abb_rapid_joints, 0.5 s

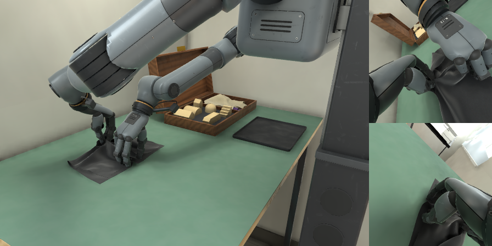R joints 45 27 -83 91 57 -35 -16, 434 95 797, 5 1 -100, 3 100 1, 41, tips 16 15 124, 26 73 125, 6 71 125, -13 40 66. L joints 38 36 -51 78 86 -60 -63, 549 92 829, -1 -1 -100, 3 100 -1, 0, tips 17 -42 122, 24 -57 124, 6 -54 123, -14 -43 57. Torso joints 760. Base. Camera -128 745 1224, 48 -81 -34, -85 -52 4
T_ROB_R: MoveAbsJ [44.9,27.4,-82.9,91.3,56.5,-34.8,-15.9], vmax, fine, tool0;
T_ROB_R: g_MoveTo 40.6;
T_ROB_R: Set_thumb [16.1,15.2,123.8];
T_ROB_R: Set_index [25.9,73.4,125.2];
T_ROB_R: Set_middle [5.6,71.3,125.1];
T_ROB_R: Set_ring [-13.1,40.5,66.3];
T_ROB_L: MoveAbsJ [37.9,35.8,-50.7,78.0,86.2,-60.5,-63.0], vmax, fine, tool0;
T_ROB_L: g_MoveTo 0.0;
T_ROB_L: Set_thumb [17.4,-42.4,122.1];
T_ROB_L: Set_index [24.4,-57.0,124.2];
T_ROB_L: Set_middle [5.6,-53.9,123.2];
T_ROB_L: Set_ring [-13.5,-42.6,56.7];
Set_torso [760.4];
Set_base [0.0,0.0,0.0];

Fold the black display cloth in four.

T_ROB_R: MoveAbsJ [44.8,27.9,-83.0,91.2,57.0,-34.6,-16.5], vmax, fine, tool0;
T_ROB_R: g_MoveTo 3.8;
T_ROB_R: Set_thumb [18.4,42.1,118.0];
T_ROB_R: Set_index [24.7,55.1,121.5];
T_ROB_R: Set_middle [5.6,54.2,119.9];
T_ROB_R: Set_ring [-13.1,40.5,63.3];
T_ROB_L: MoveAbsJ [38.0,35.7,-50.7,78.0,86.2,-60.5,-63.0], vmax, fine, tool0;
T_ROB_L: Set_thumb [20.3,-65.4,110.7];
T_ROB_L: Set_index [23.4,-43.2,118.4];
T_ROB_L: Set_middle [5.6,-43.5,117.2];
T_ROB_L: Set_ring [-13.4,-42.6,56.6];
